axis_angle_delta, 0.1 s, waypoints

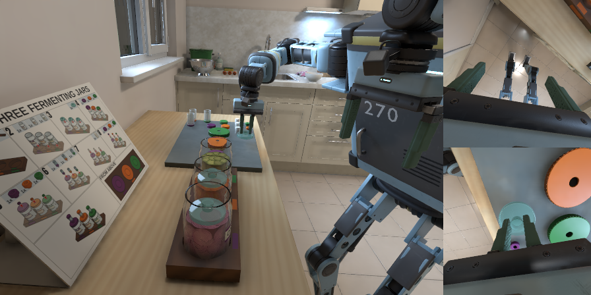R 285 -435 68, 1 0 -100, 92 -40 1, 23. L 336 107 244, 0 0 -100, 0 -100 0, 110. Base. Camera 725 355 396, -36 -84 -41, -93 37 5

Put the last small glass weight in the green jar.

right position: 4.7 5.1 5.5; rotation: -0.89 0.44 -0.10 0.2; gripper: 0.0
left position: 0.1 0.1 0.1; rotation: 0.41 0.64 0.66 0.3
base: -0.1 0.0 0.0
